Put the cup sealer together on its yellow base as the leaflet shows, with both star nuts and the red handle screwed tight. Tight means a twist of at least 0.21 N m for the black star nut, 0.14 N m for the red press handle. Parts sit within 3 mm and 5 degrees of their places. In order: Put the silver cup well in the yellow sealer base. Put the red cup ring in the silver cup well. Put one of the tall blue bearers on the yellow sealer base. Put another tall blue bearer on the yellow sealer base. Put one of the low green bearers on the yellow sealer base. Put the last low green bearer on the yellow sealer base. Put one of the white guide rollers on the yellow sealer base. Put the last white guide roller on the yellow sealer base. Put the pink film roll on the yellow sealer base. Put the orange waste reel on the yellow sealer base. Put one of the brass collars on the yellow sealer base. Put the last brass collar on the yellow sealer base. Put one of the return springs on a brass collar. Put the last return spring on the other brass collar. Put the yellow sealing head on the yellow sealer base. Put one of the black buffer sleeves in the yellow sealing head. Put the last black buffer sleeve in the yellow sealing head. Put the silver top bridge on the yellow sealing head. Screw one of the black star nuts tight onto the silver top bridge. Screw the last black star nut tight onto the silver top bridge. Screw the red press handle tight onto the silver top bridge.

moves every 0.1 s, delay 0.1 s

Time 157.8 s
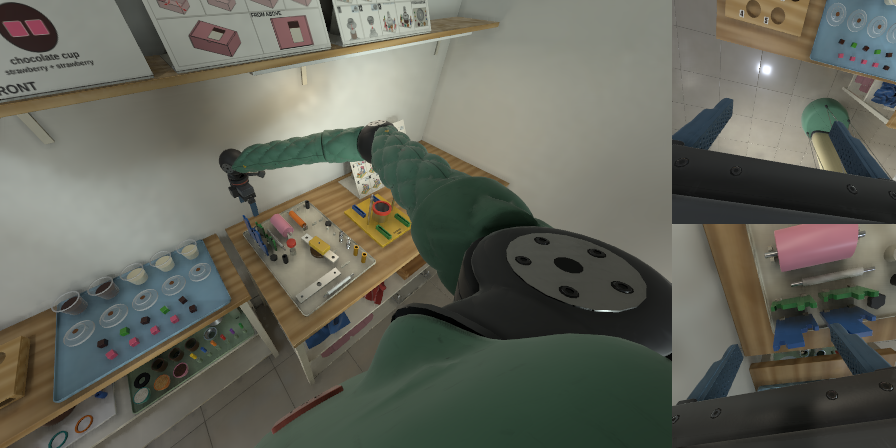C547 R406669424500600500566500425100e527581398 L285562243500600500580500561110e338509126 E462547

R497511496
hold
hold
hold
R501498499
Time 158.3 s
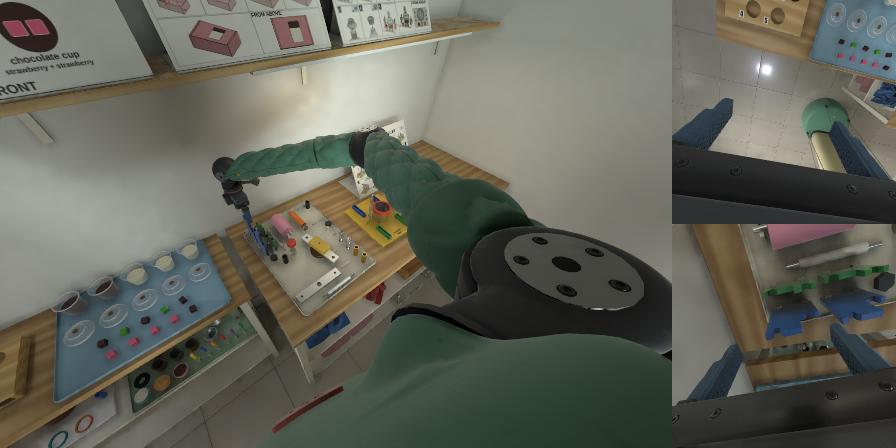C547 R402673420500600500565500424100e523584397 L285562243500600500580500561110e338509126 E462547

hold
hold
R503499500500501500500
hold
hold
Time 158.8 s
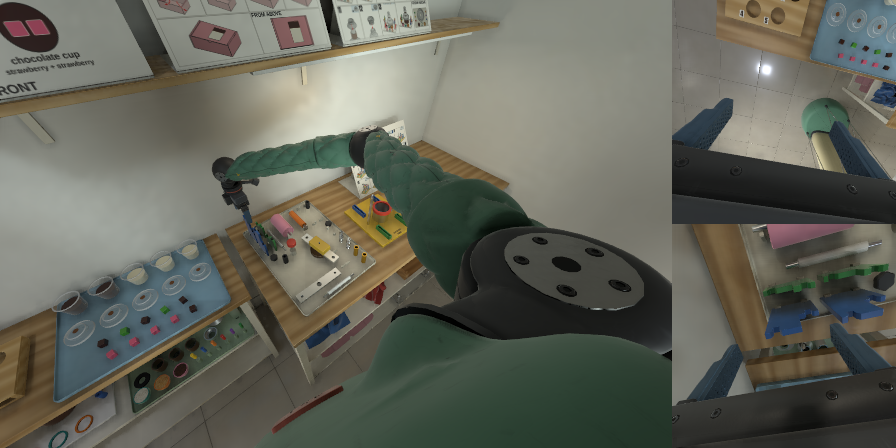C547 R403673420500600500564500423100e524584397 L285562243500600500580500561110e338509127 E462547

hold
hold
R501508500500500500462
R502517501
R503523500
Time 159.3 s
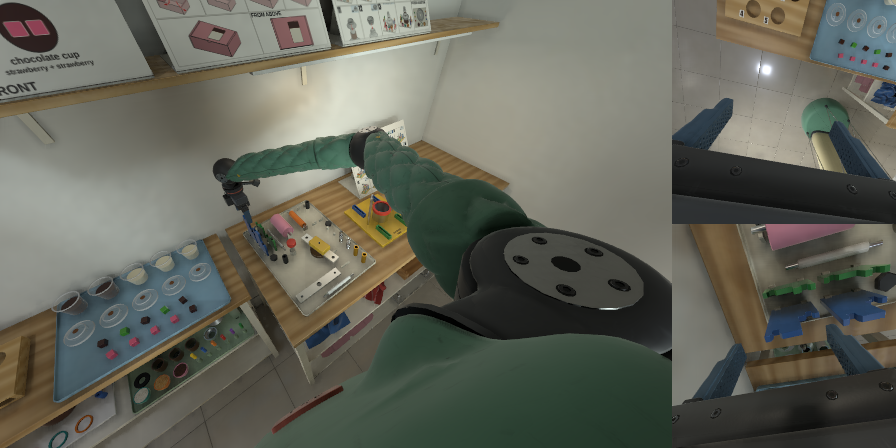C547 R403676420500600500564500423081e523584397 L285562243500600500580500561110e338509127 E462547

R502522500e487511494
R501518499
R501511499
R502506499
hold
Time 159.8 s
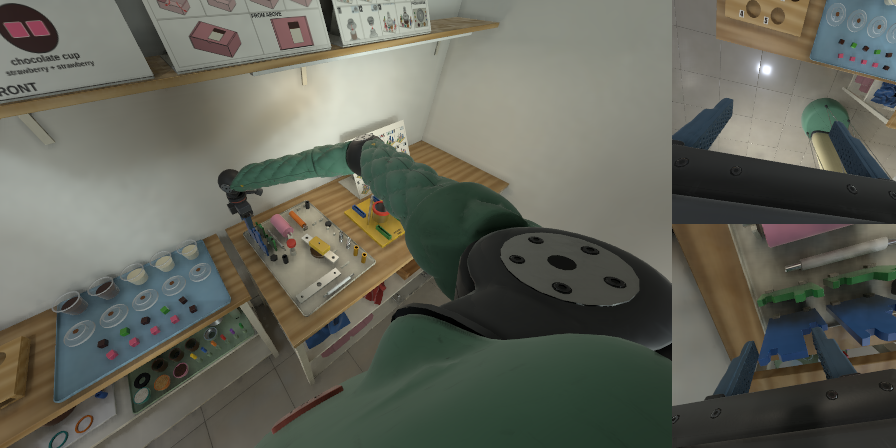C547 R403686420500600500564500423062e521589395 L285562243500600500580500561110e338509126 E462547

hold
R501498500500500500460
R501498500500500500460
R501498500500500500460
R502499500500500500460
R502499499500500501490
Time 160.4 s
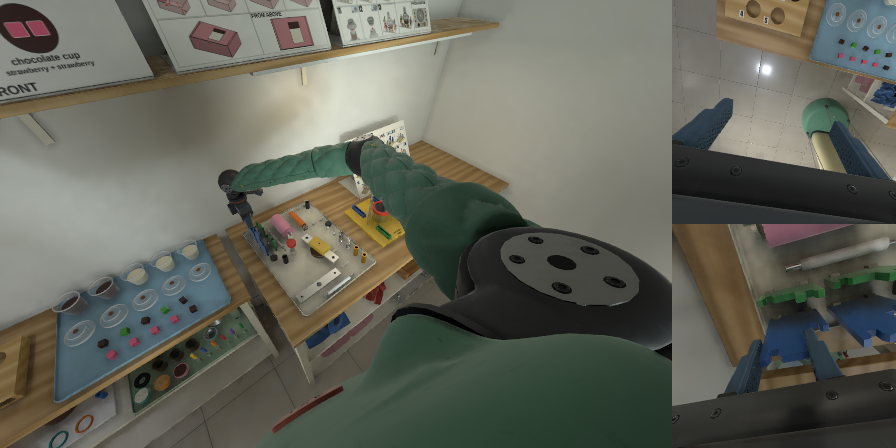C547 R403686421500600500564500423046e521589395 L285562243500600500580500561110e338509126 E462547

R502499499500500501490
R501499499500500500490
hold
R501497500
R502485500
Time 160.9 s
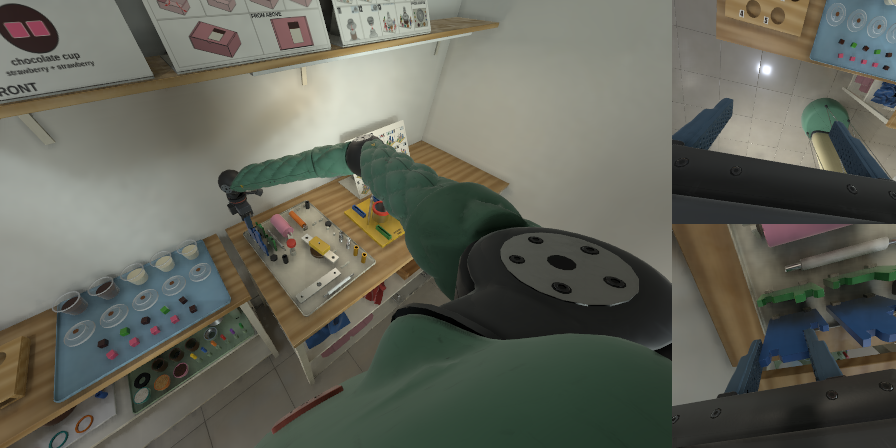C547 R403686420500600500564500423046e521589395 L285562243500600500580500561110e338509126 E462547

R503471500
R507458502
R513452504
R525453509
R535463513
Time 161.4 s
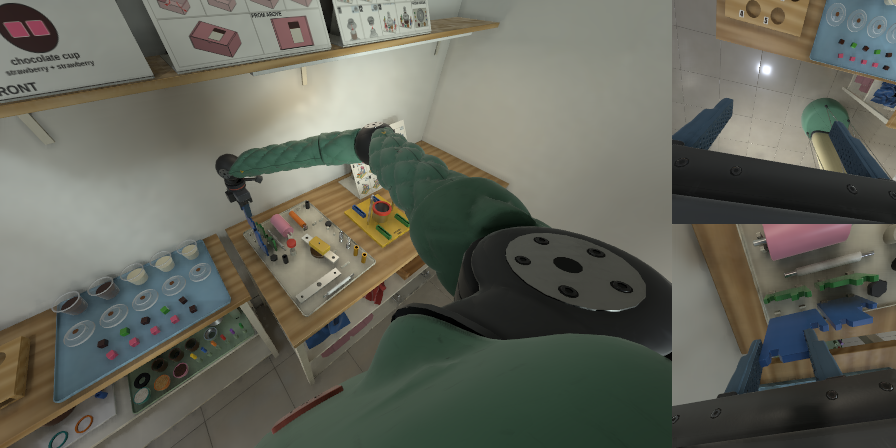C547 R408666422500600500564500423046e530580399 L285562243500600500580500561110e338509126 E462547

R545476517500501500500
R550487519
R553496520
R553501520
R551504519e532499498
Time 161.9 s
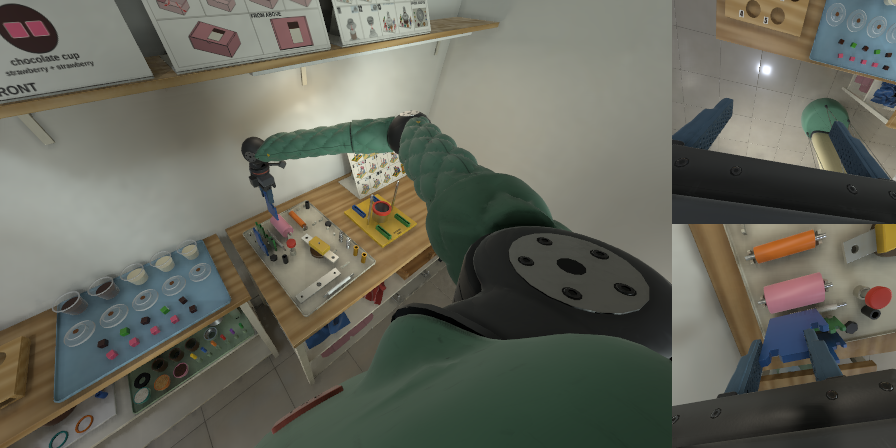C547 R431660431500600500564500423046e549575400 L285562243500600500580500560110e337509126 E462547

R551504519500501500500e532498497
R552504519e532499496
R553505519e531500495
R553505520e527500495
R553505520500501499500
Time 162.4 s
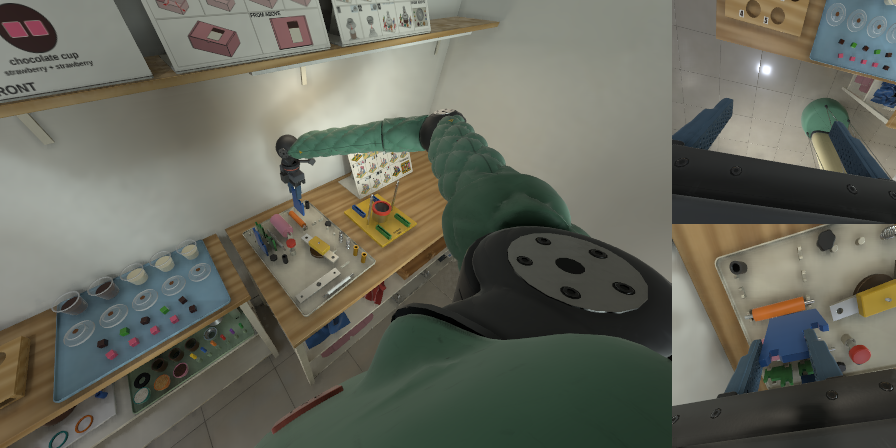C547 R457663441500600500563500422046e570573398 L285562243500600500580500560110e337509126 E462547

R552505520
R552505520500501500500
R552505519
R553506519
R552505519
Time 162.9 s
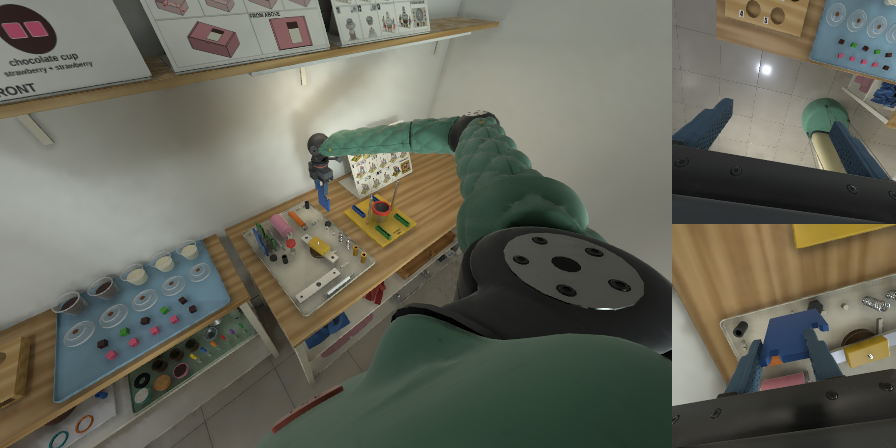C547 R484667452500600500562500422046e588572393 L284562243500600500580500561110e336509126 E462547

R553505520500501500500e519497493
R552505519
R551505519
R552505519
R551504519500501500500
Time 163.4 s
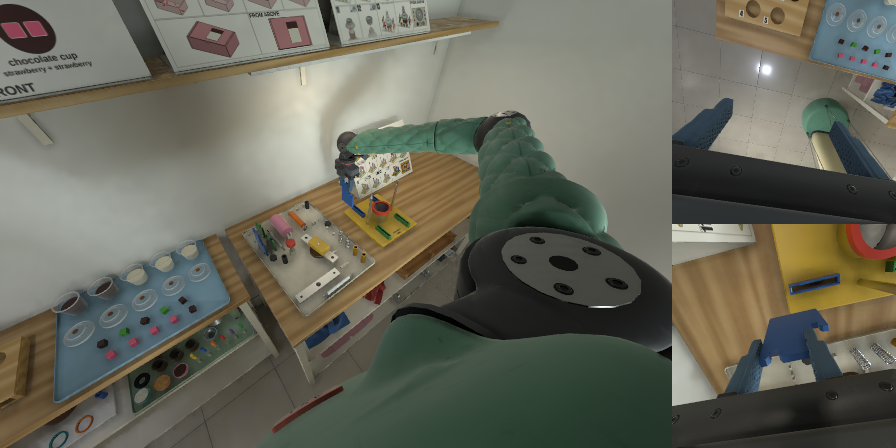C547 R511671462500600500561500421046e602570387 L284562243500600500580500561110e336509127 E462547

R552504519
R550505518
R551505518
R547503518e504499498
R538502514
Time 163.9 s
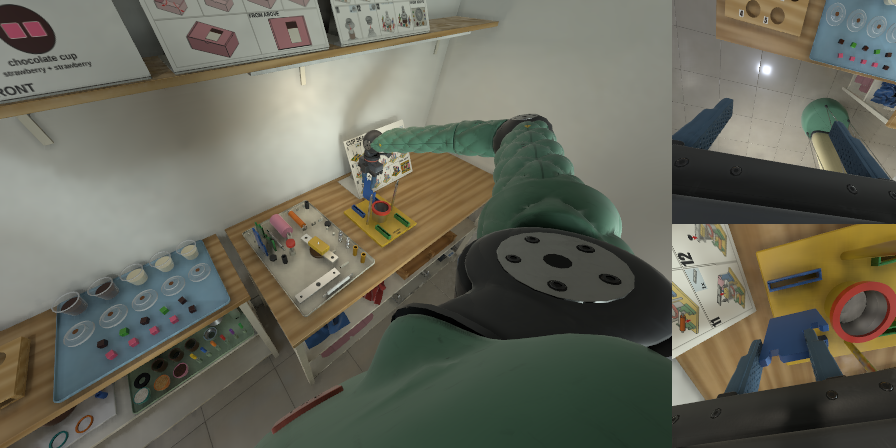C547 R540674473500600500561500420046e612570381 L284562244500600500580500561110e336509127 E462547

R527501510
R514500504500501499500
hold
hold
hold
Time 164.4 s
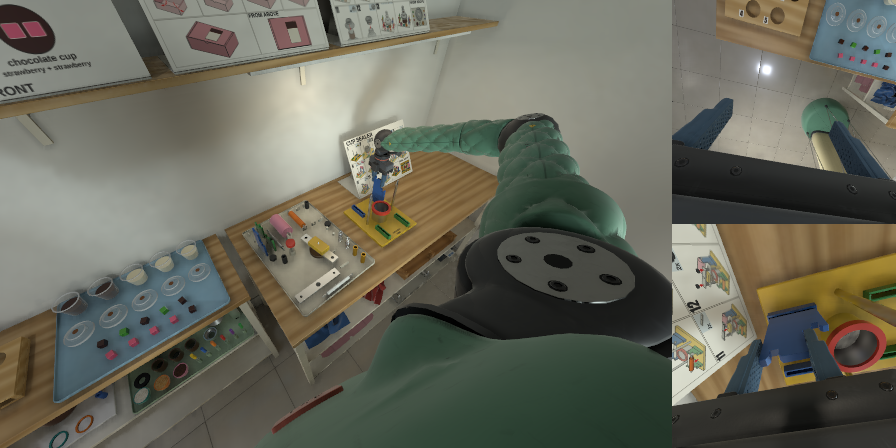C547 R547675476500600500560500420046e613569380 L284562244500600500580500561110e336509127 E462547

hold
hold
hold
R499497498
hold
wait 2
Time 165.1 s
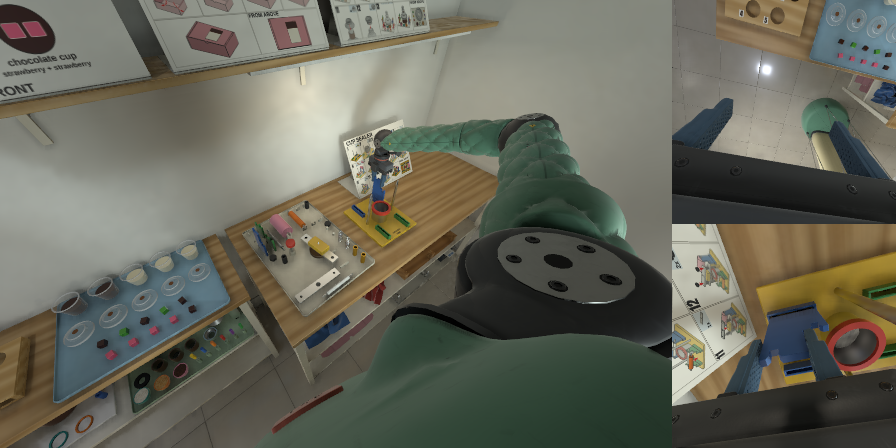C547 R547675476501600500560500420046e613569380 L284562244500600500580500561110e336509127 E462547

R500501500
R500504500
R500507499
R500507499
hold
hold
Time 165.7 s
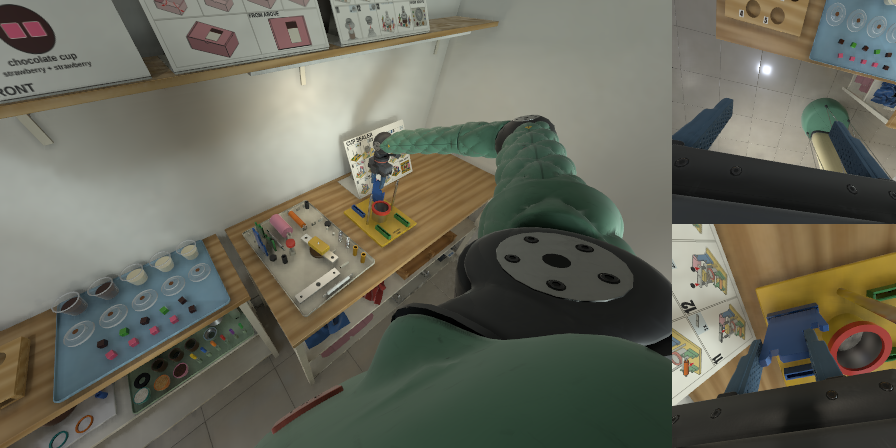C547 R546679476501600500560499420046e612571381 L284562244500600500580500561110e336509127 E462547

R501497499
hold
hold
R500498499
R500502499
R500509499
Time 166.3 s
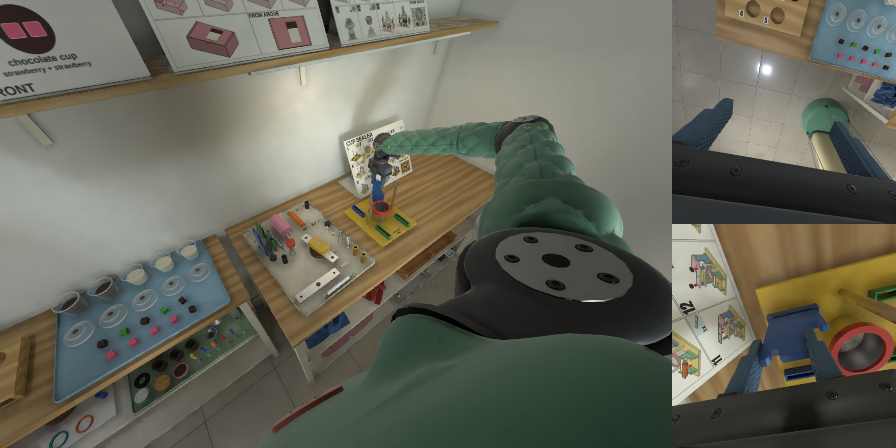C547 R547679477500600500560500420046e612571381 L284562244500600500580500561110e336509127 E462547

R500510499
R500504499
hold
hold
R501499499501500501516
hold
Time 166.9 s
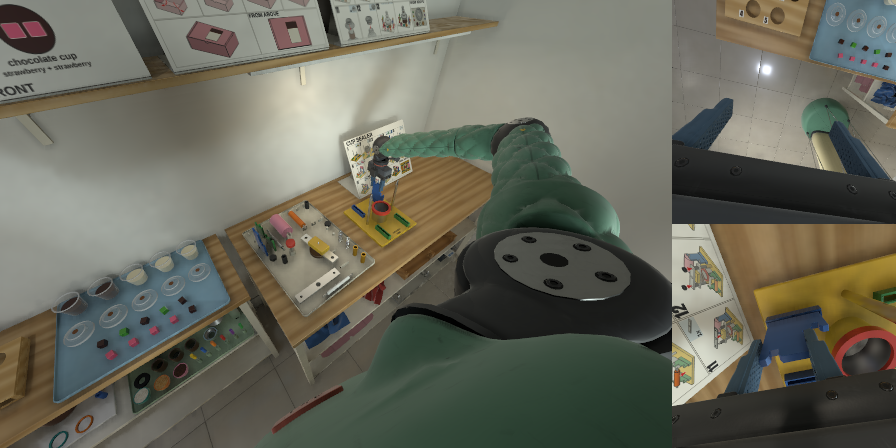C547 R547682477500600500560500420046e611572381 L284562244500600500580500561110e336509127 E462547

R500499499500500500500
R500499499
R500491499
R501479499
R495472495
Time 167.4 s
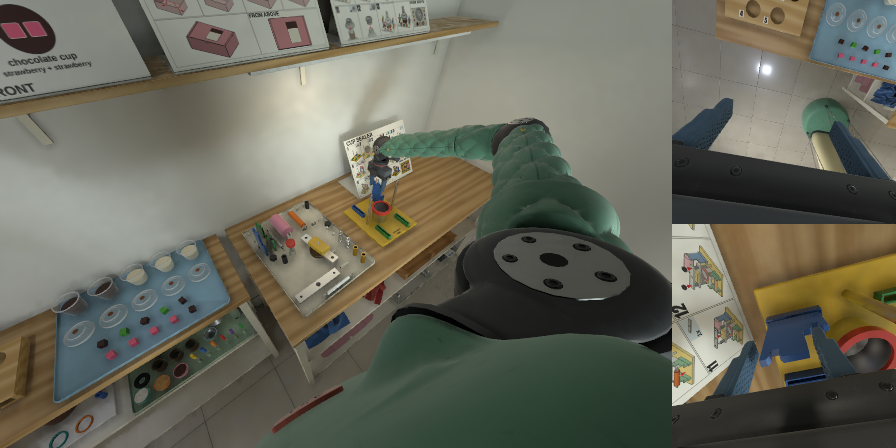C547 R546681476500600500560500420062e612571381 L284562244500600500580500561110e336509127 E462547

R484473489
R470481482
R459489477500499500500
R454495474e483502510
R453498473e481501511
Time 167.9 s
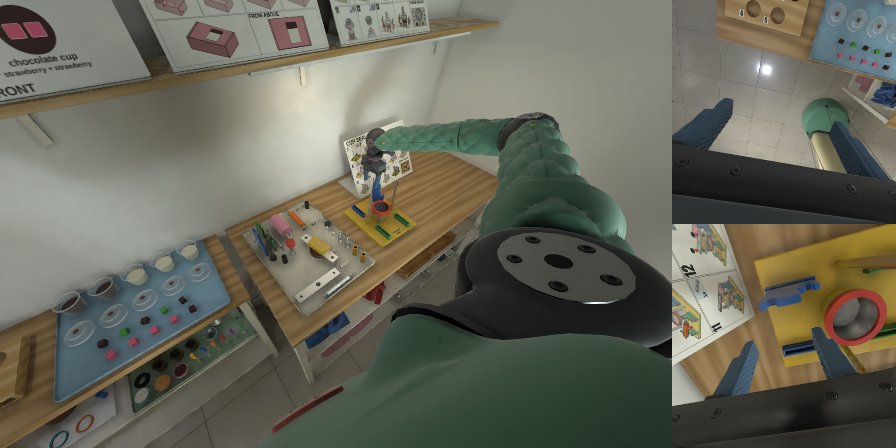C547 R535671470500600500560500420062e613569381 L284562244500600500580500561110e336509127 E462547

R453498472500499500500
R455500471
R453499472
R454499472
R453499472
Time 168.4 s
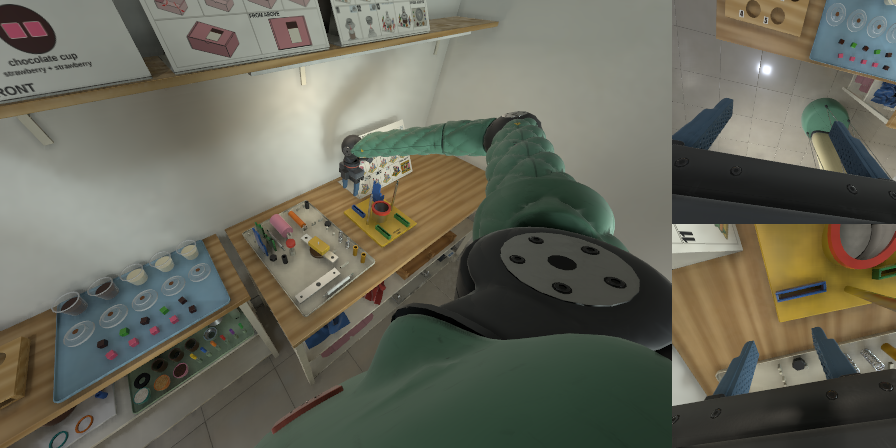C547 R510672456501600500561500421062e606570385 L284562243500600500580500561110e336509127 E462547

R453500472500499500500e470506513
R454501473e468507513
R454500473500499501500e467507513
R454500472
R453499472
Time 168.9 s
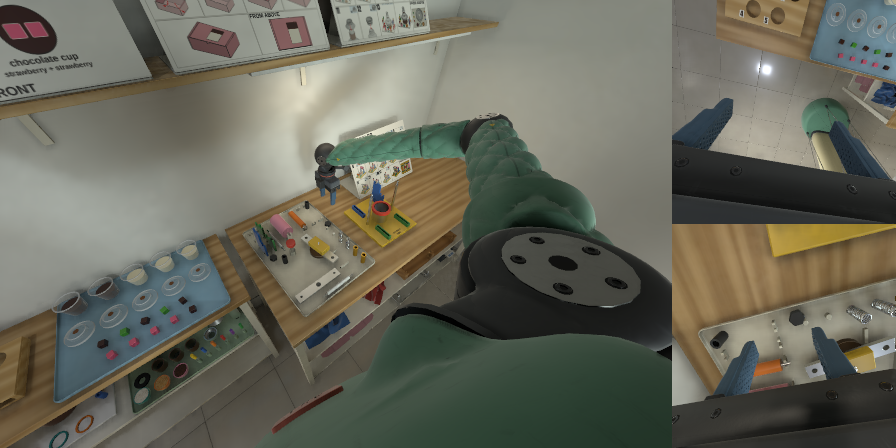C547 R486672442500600500562500422062e593573391 L284562243500600500580500561110e336509127 E462547

R454500471500499500500
R455500472
R454500473
R453500473e457508509
R454500473500499500500e456507508
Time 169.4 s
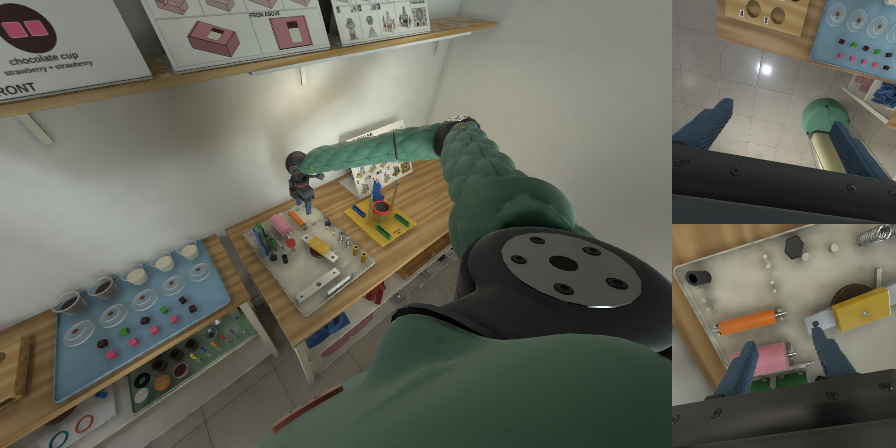C547 R461672427500600500563500422062e577577395 L284562243500600500580500561110e337509127 E462547

R454499473e454507507
R455500473
R455499473500499501500
R455500472
R456500473
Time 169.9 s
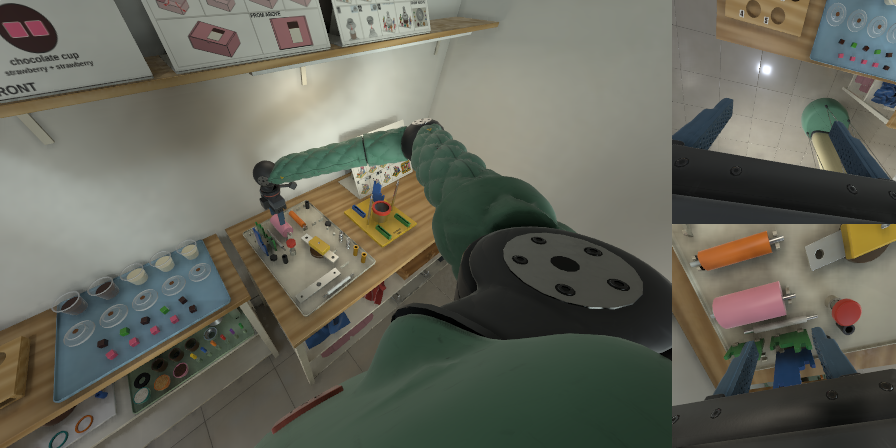C547 R436673413500600500564500423062e557580399 L285562243500600500580500561110e337509127 E462547

R462500477
R471499482500499500500
R483499489
hold
R500499499500500501500
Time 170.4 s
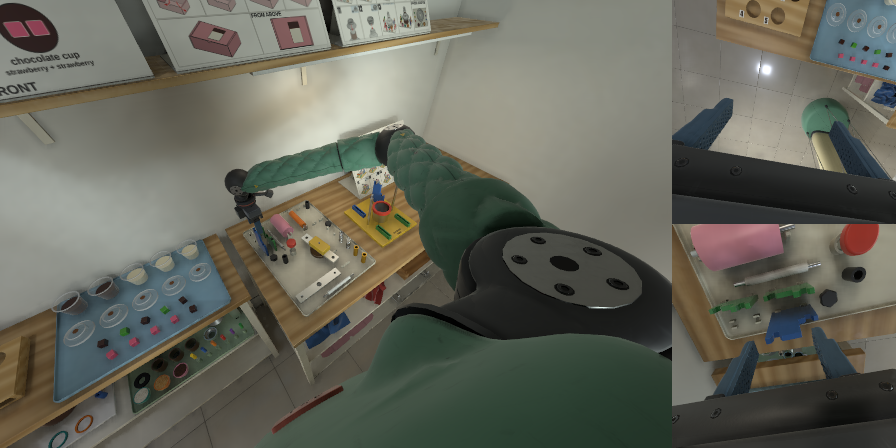C547 R418674403501600500565500424062e540584399 L285562244500600500580500561110e338509127 E462547

hold
hold
hold
hold
R502499501
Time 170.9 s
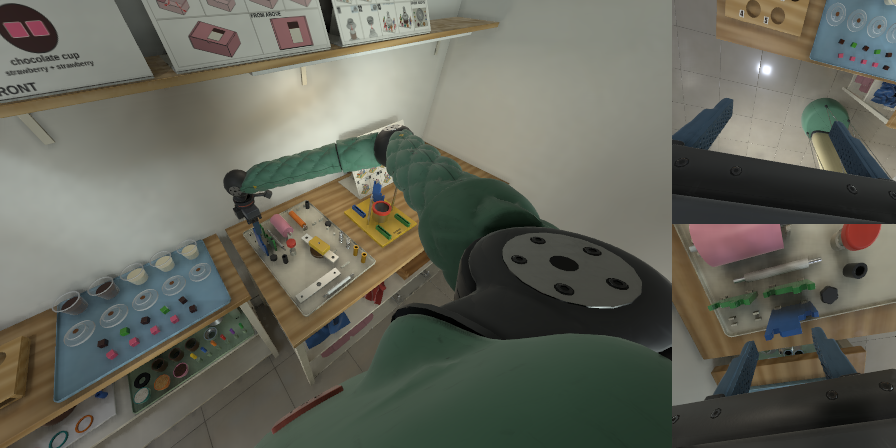C547 R417674403500600500565500424062e540584398 L285562244500600500580500561110e337509127 E462547

R503499501
hold
hold
hold
R501508500
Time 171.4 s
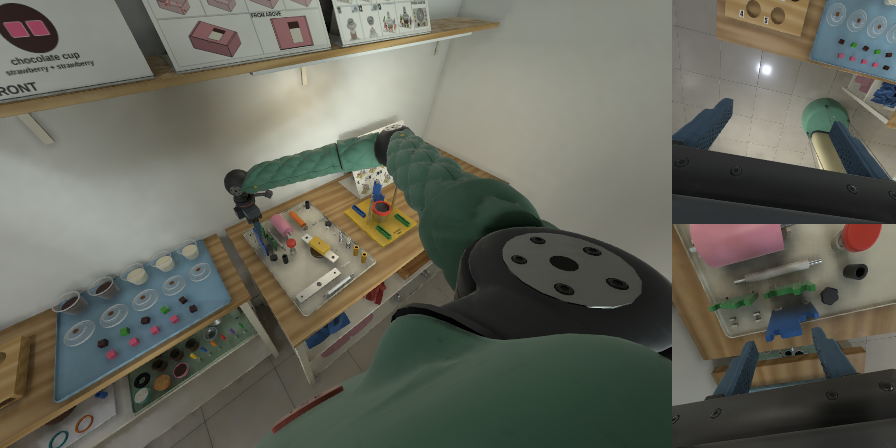C547 R418674403500600500565500424062e540584398 L285562244500600500580500561110e337509127 E462547

R501518500
R501523499
R501521500e488510497
R501517500
R501513500
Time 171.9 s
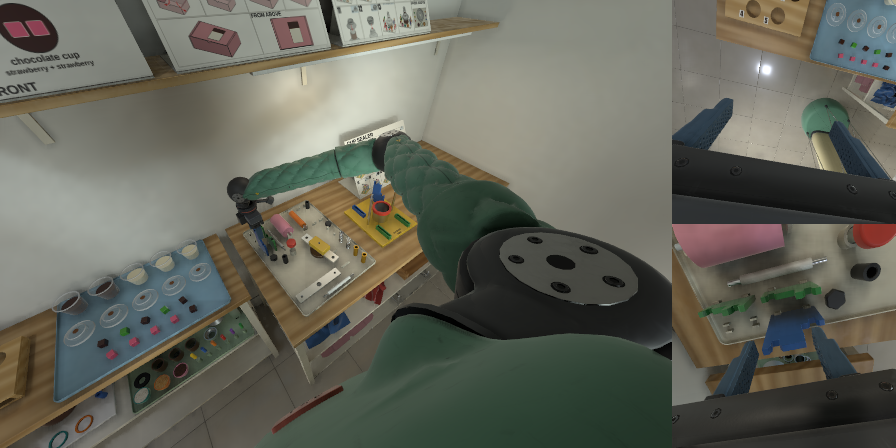C547 R418682403500600500565500424062e539587397 L285562244500600500580500561110e337509127 E462547

R501506499
hold
hold
hold
R502499500500500500460
R502499500500500500460
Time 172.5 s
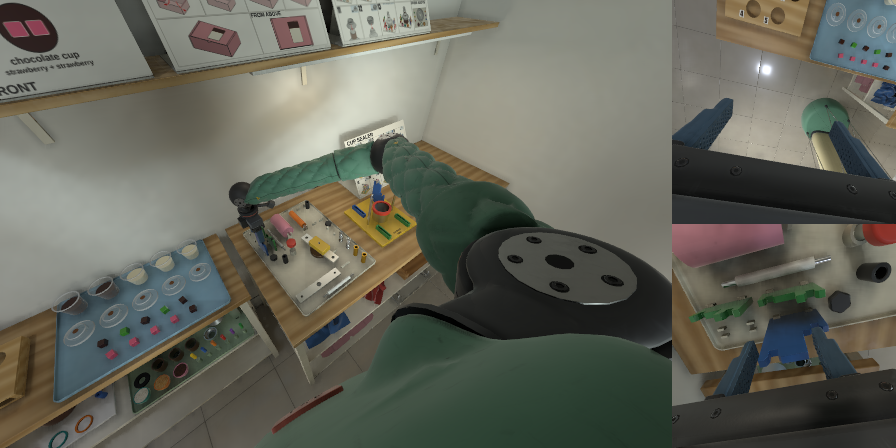C547 R418686403500600500565500424062e538589397 L285562244500600500580500561110e337509127 E462547

R501499500500500500460
R501498500500500500460
R501498500500500500490
R501498500500500500490
R501498500500500500490
hold
R502496499
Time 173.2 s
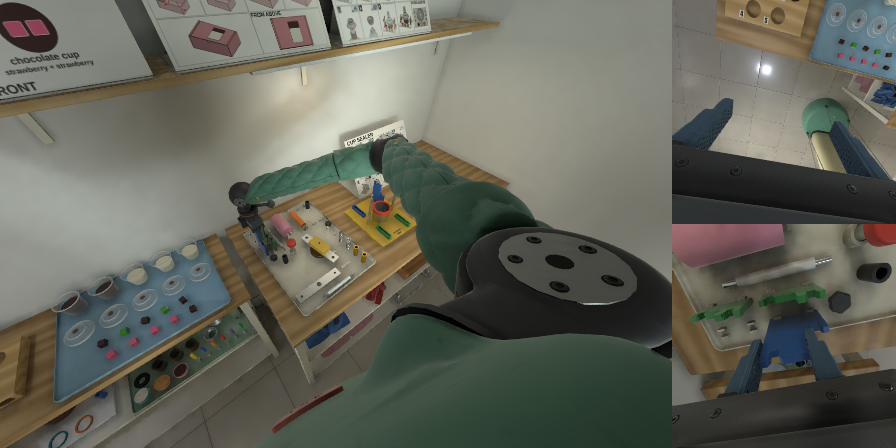C547 R418686403500600500565500424046e538589397 L285562243500600500580500561110e337509127 E462547

R502485499500500501500
R502472500
R506459503
R512453505
R524455512
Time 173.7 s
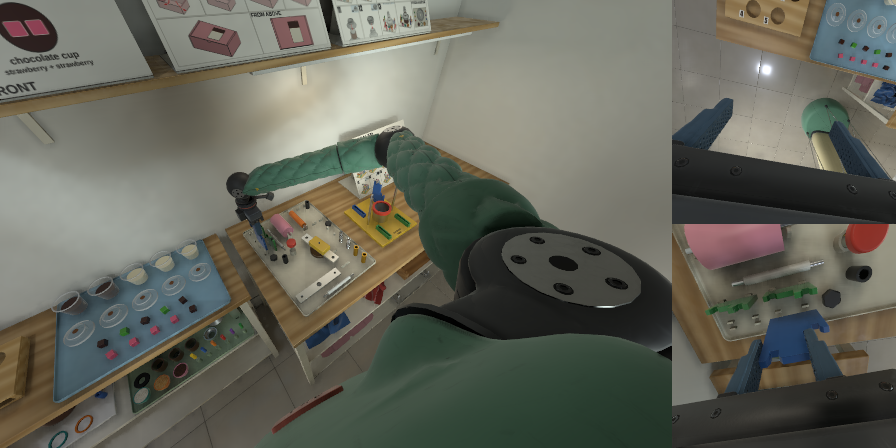C547 R420671404499600500565501424046e543582399 L285562243500600500580500561110e338509126 E462547

R534464517
R542477522500501500500
R547488524e534490499
R550498525e535493497
R548503524500501500500e531496496
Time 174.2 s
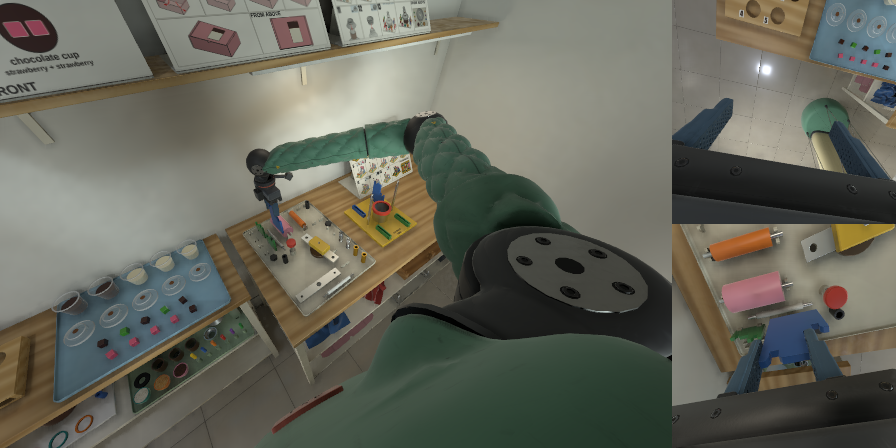C547 R438661414499600501564501423046e559575399 L285562244500600500580500560110e337509127 E462547

R548506524
R549506525
R549506525500501500500
R549507525
R549507524
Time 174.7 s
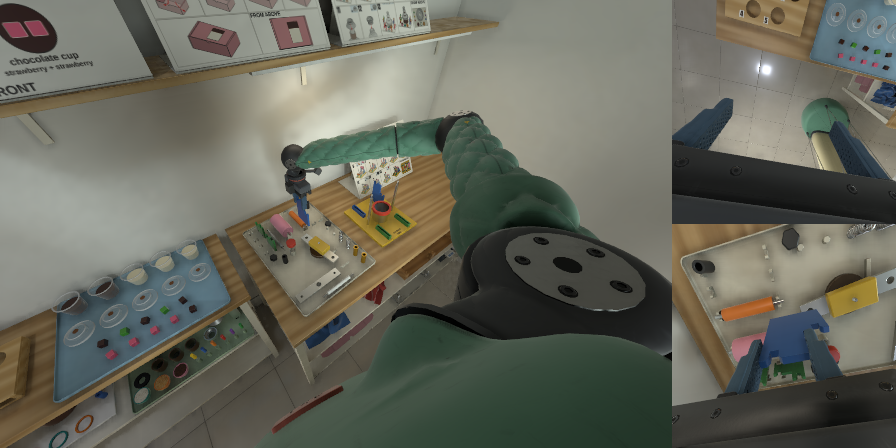C547 R463665427499600501563501422046e580573395 L284562243500600500580500561110e337509126 E462547

R548507524
R550507525500501499500e523496492
R548507524e519496493
R550507525500501500500e520498492
R548507524e518500492
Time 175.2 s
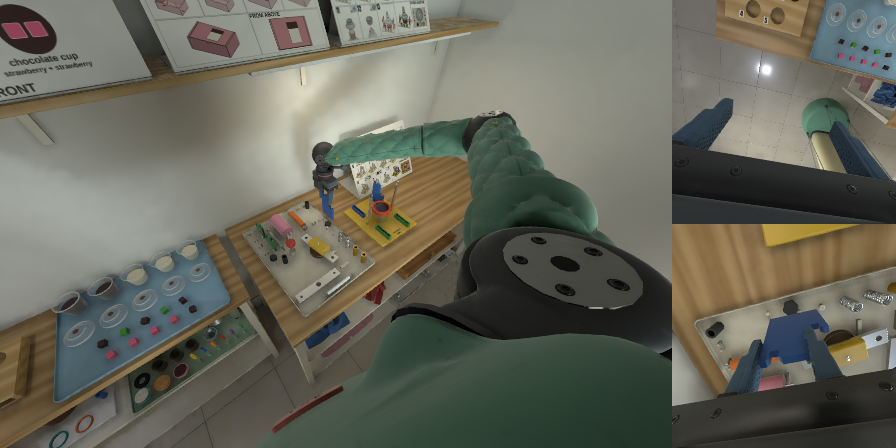C547 R488669440500600500562500422046e596571390 L284562243500600500580500561110e336509127 E462547

R549507525500501500500e517500492
R548507524e514500493
R548507524e513500493
R544505522500501500500e509501495
R535504517e505502497
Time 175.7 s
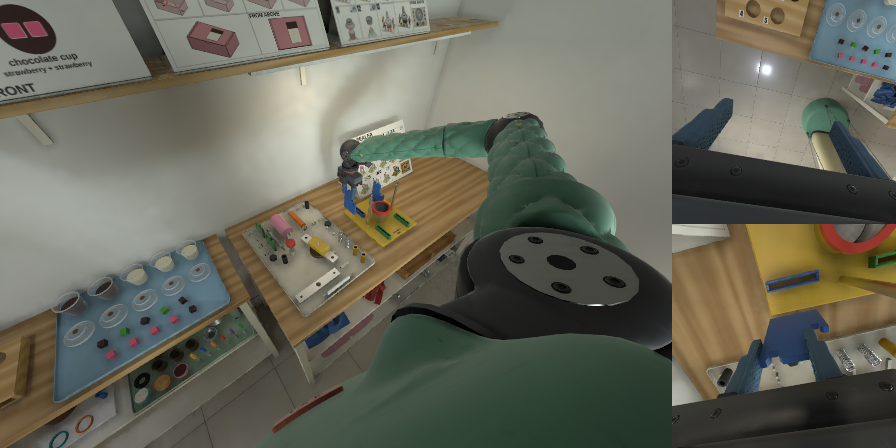C547 R515674454500600500561500421046e609570383 L284562244500600500580500561110e336509127 E462547

R526503512e503502498
R513500506e498501501
hold
hold
hold
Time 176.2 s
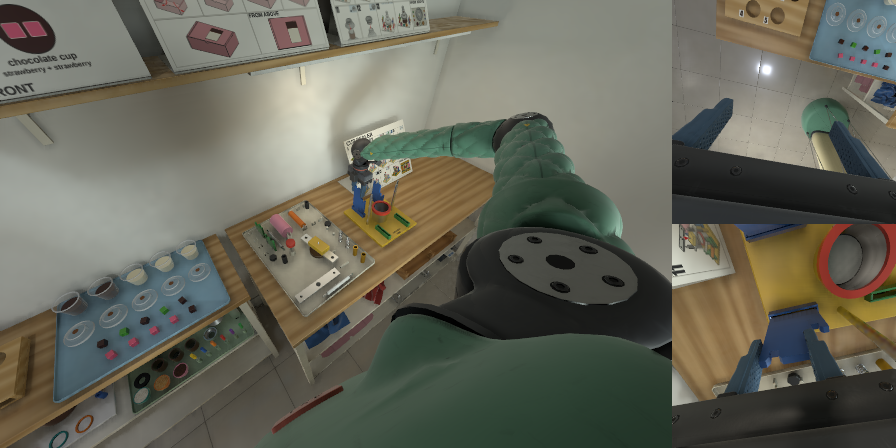C547 R522675458500600500561500421046e611569382 L284562244500600500580500561110e336509127 E462547

R501498499
hold
R501500499
R501503499
R501506499
R501507499
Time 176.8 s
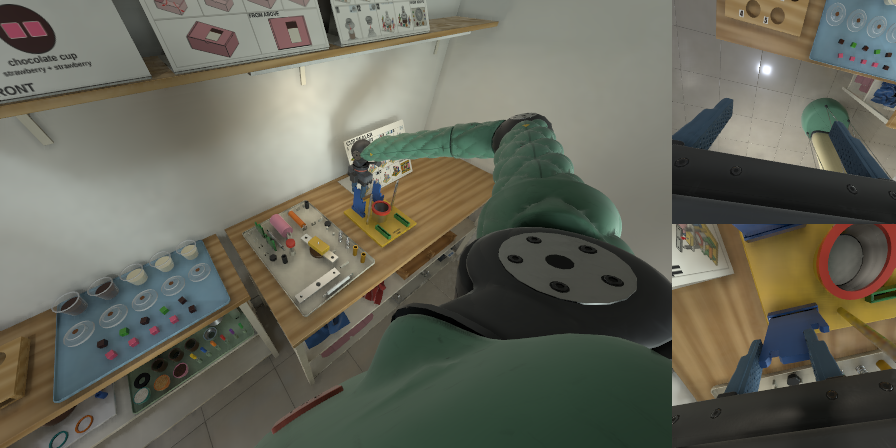C547 R522677458500600500561500421046e611570382 L284562244500600500580500561110e336509127 E462547

R500506500
hold
hold
R501498499
R501498499501500500500
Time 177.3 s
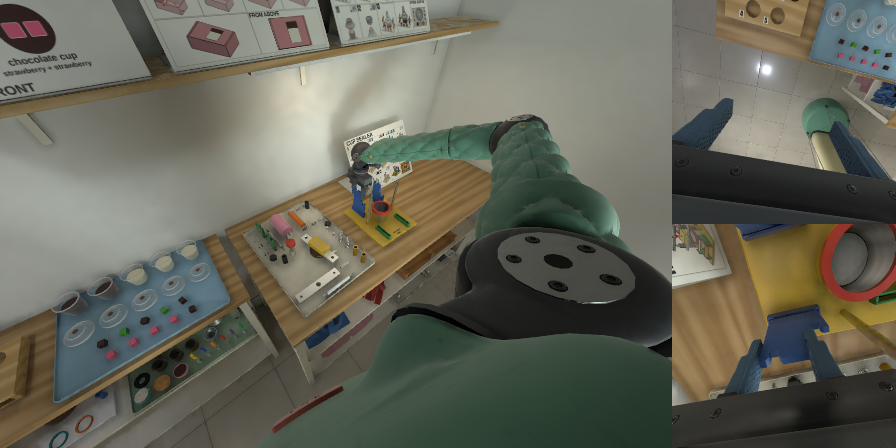C547 R522679458500600500561500420046e610571382 L284562243500600500580500561110e336509127 E462547

hold
hold
R501505499
R501511500
R501509500
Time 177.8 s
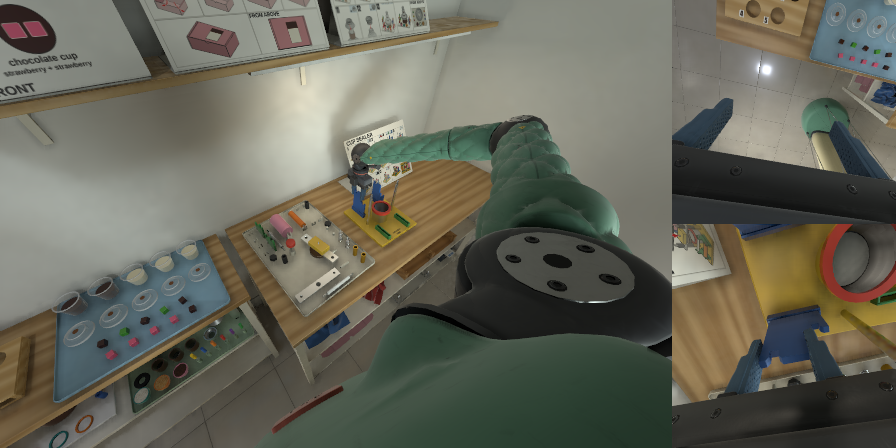C547 R522681458500600500561501420046e610571383 L284562244500600500580500561110e336509127 E462547

hold
R501499499
hold
R501499499500500500536
R501499499500500500500
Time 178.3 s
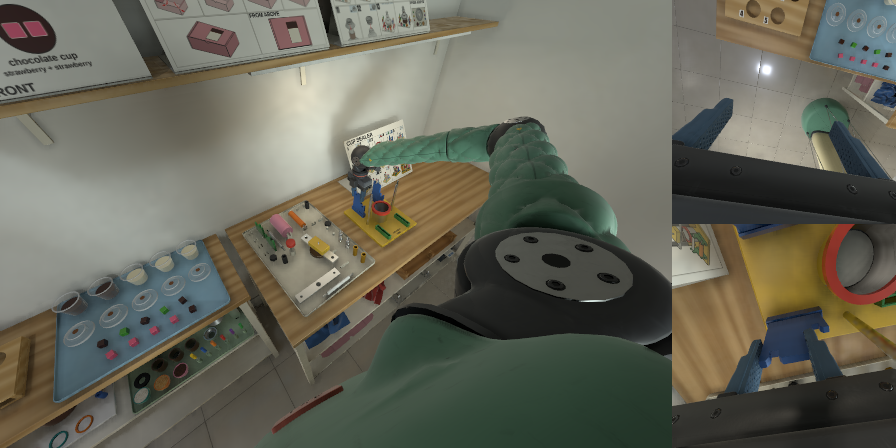C547 R522683458500600500561500420046e609572383 L284562244500600500580500561110e336509127 E462547

hold
hold
hold
hold
R500496500
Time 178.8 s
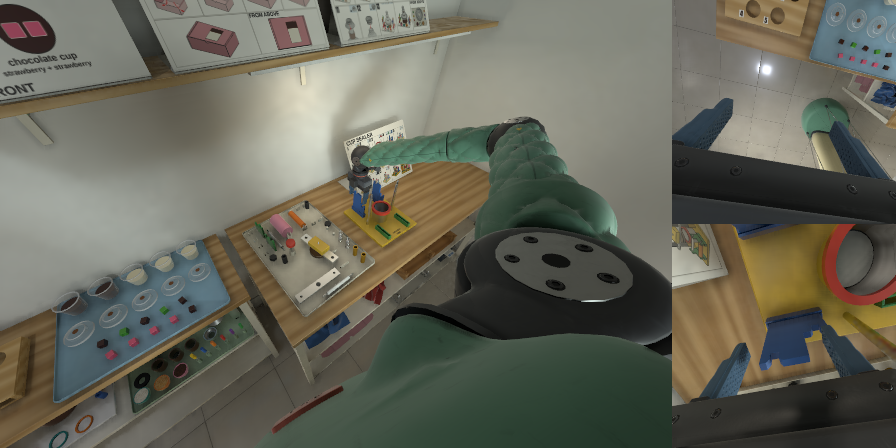C547 R522683458500600500561500420082e609572383 L284562244500600500580500561110e336509127 E462547

R501486500
R499475499
R489473495
R476479491
R461489488
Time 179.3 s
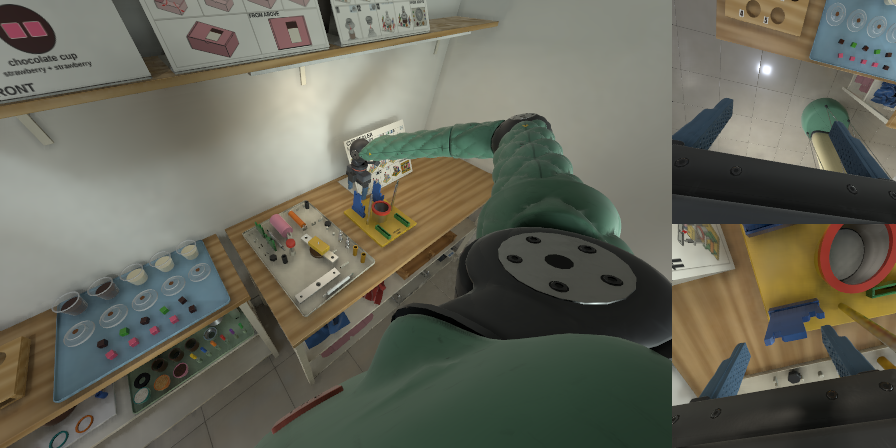C547 R519674457500600500561500420082e610570382 L284562244500600500580500561110e336509127 E462547

R452498485500499500500e468506516
R448503483e462508518
R448503483500499500500
R447504482
R449505483
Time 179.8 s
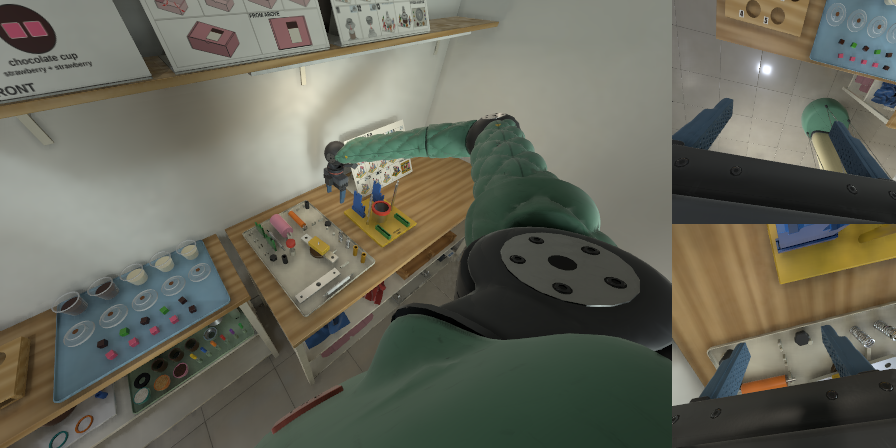C547 R493674449500600500562500421082e598572389 L284562244500600500580500561110e336509127 E462547

R450505483500499500500
R448505483
R449505484e453510512
R449506484e453510510
R449505484500499501500e451511509
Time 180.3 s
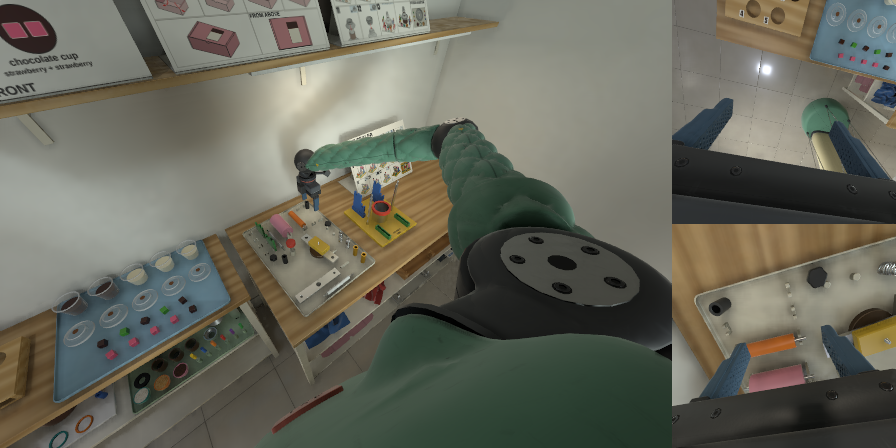C547 R466678441500600500562500422082e578578395 L284562243500600500580500561110e336509127 E462547

R450505483
R450505483501499500500
R451505484501499500500
R449505483
R449505483
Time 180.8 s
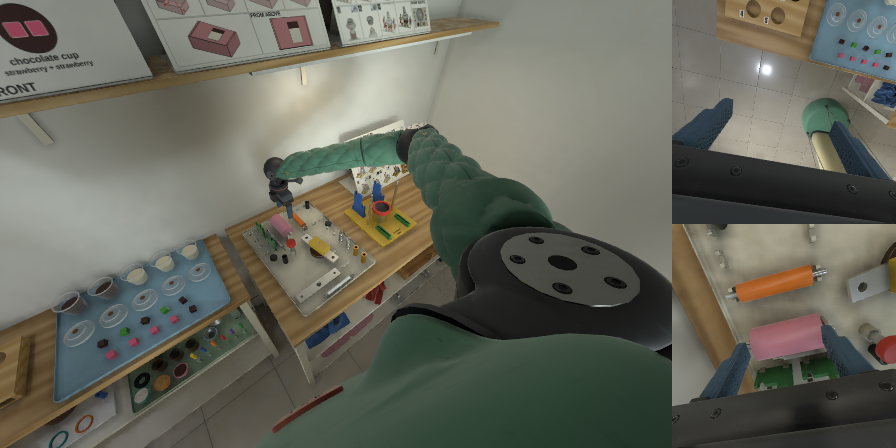C547 R436682432500600500564500423082e551584398 L285562243500600500580500561110e337509126 E462547

R450505483500499500500
R453505485
R463504488
R474502491
R487500495
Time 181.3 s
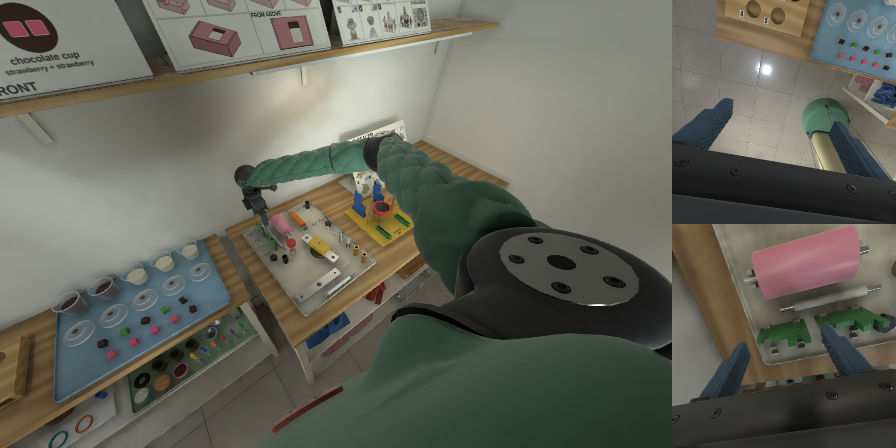C547 R415685425501600500564500423082e534588397 L285562243500600500580500561110e338509126 E462547

hold
hold
hold
R501510500e487505497
R501522499
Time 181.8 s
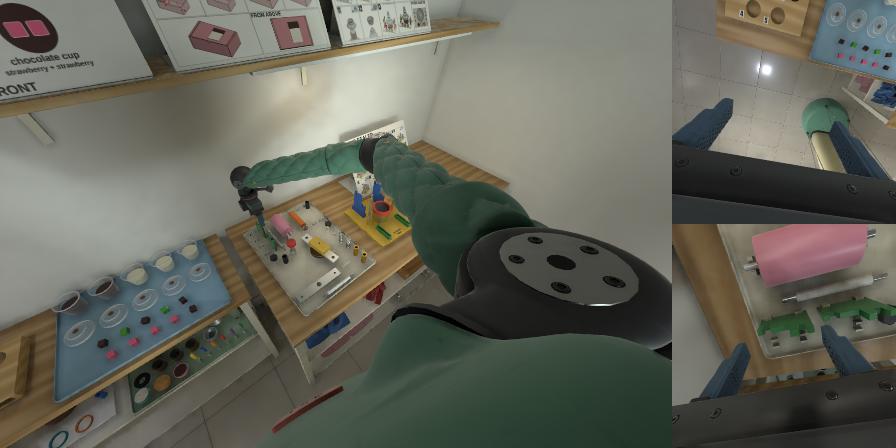C547 R413685424500600500564500423082e530588397 L285562243500600500580500561110e337509126 E462547

R501528499
R502528500
R502522500
R502516500
R501508499
